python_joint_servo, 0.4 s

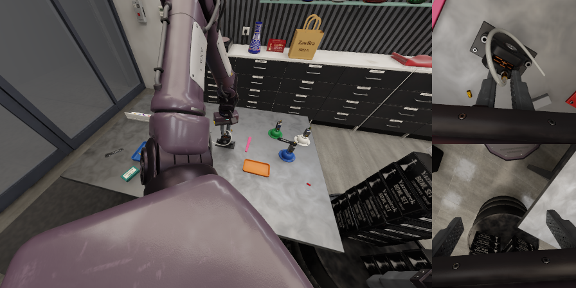R joints 163 32 -116 134 -56 54 -165, 295 -86 316, 0 0 -100, 0 100 0, 110. L joints -25 139 -39 105 -13 28 -160, 330 560 76, 0 0 -100, -98 18 0, 17. Torso joints 746. Base. Head 68 49. Camera 83 75 604, 25 61 -75, 93 -38 0
right.servo_j([2.838, 0.557, -2.017, 2.333, -0.984, 0.946, -2.887])
right.gripper.move(0.110)
left.servo_j([-0.439, 2.427, -0.676, 1.835, -0.224, 0.495, -2.788])
left.gripper.move(0.017)
torso.move(0.746)
base.move(0.000, 0.000, 0.000)
head.move(1.185, 0.850)

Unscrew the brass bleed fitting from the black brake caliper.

right.servo_j([2.838, 0.557, -2.017, 2.333, -0.984, 0.945, -2.888])
left.servo_j([-0.439, 2.427, -0.675, 1.835, -0.224, 0.496, -2.787])
left.gripper.move(0.000)
